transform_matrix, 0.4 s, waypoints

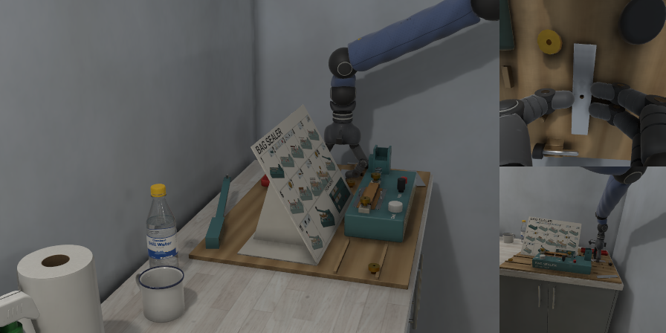R 891 -508 17, 0 0 -100, 96 27 0, 19, tips 0 -23 159, 15 19 160, -15 19 160. Base. Camera 119 1112 657, 54 -78 -32, -83 -56 -3
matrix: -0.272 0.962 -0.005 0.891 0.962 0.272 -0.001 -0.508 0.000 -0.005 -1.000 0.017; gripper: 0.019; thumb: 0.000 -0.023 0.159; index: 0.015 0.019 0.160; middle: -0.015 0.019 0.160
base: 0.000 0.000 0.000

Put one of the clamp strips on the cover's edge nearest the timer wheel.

matrix: -0.272 0.962 -0.004 0.848 0.962 0.272 -0.001 -0.462 0.000 -0.004 -1.000 0.158; gripper: 0.005; thumb: 0.000 -0.017 0.156; index: 0.015 0.013 0.158; middle: -0.015 0.015 0.158
